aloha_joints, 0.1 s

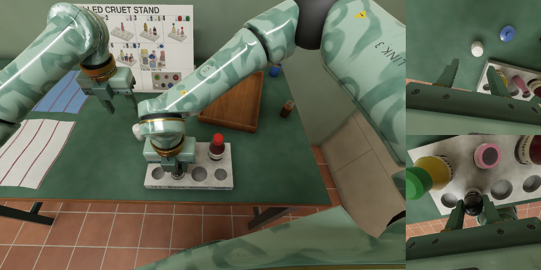R joints 106 8 -116 111 -114 75 -83, 359 0 875, 0 0 -100, -27 -96 0, 35. L joints 77 20 -61 86 120 -139 95, 533 109 955, 0 0 -100, -25 -97 0, 56. Torso joints 305. Base. Head -15 56. Camera 148 -18 1329, 54 -14 -83, -26 -97 0
[1.338, 0.354, -1.067, 1.501, 2.092, -2.418, 1.663, 0.50, 1.843, 0.140, -2.027, 1.945, -1.987, 1.318, -1.452, 0.32, 0.305, 0.000, 0.000, 0.000, -0.262, 0.977]

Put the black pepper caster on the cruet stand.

[1.338, 0.354, -1.067, 1.501, 2.092, -2.418, 1.663, 0.50, 1.837, 0.138, -2.032, 1.940, -1.992, 1.314, -1.451, 0.26, 0.305, 0.000, 0.000, 0.000, -0.261, 0.977]
